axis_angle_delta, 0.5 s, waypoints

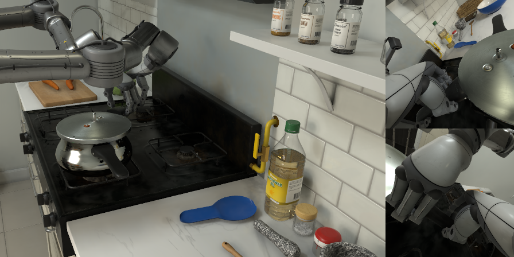R 675 18 1085, 3 2 -100, -64 77 0, 30, tips 14 25 134, 24 71 135, 6 72 135, -11 69 131. L 600 -48 1086, 4 3 -100, -64 77 0, 40, tips 14 -21 134, 25 -77 135, 6 -76 135, -11 -75 131. Base. Camera 189 -1245 1561, 46 80 -39, 87 -48 4

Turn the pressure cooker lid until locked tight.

right position: 0.8 -1.3 0.7; rotation: -0.01 0.02 -1.00 4.4; gripper: 1.5; thumb: 0.5 4.3 -1.7; index: -0.2 -2.6 -1.0; middle: 0.0 -1.4 -0.5; ring: 0.0 -0.6 -0.2
left position: 0.3 -0.8 1.2; rotation: -0.09 -0.02 -1.00 4.8; gripper: 2.5; thumb: 0.5 -4.4 -1.7; index: -0.3 2.6 -0.8; middle: -0.1 1.4 -0.5; ring: 0.0 0.8 -0.2
base: 0.0 0.0 0.0
